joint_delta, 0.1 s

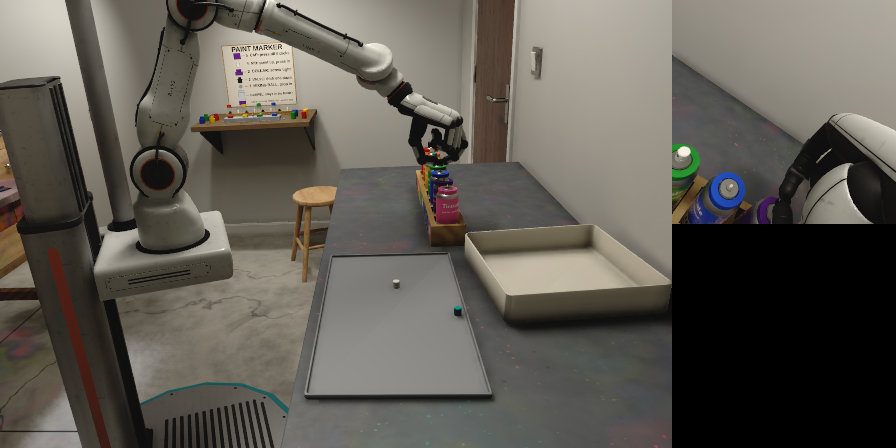R joints 4 14 103 -39 30 35, 716 -82 164, 8 -4 -100, 91 -40 9, 0, tips 25 51 154, 26 79 157, 9 64 89, -14 60 80, -31 59 72. Torso joints 481. Base. Camera 142 -1244 517, 23 90 -36, 96 -27 -6

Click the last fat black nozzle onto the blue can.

R457531469458519564500t501506498i501493497m500500500r500500499l501500500 B500500500
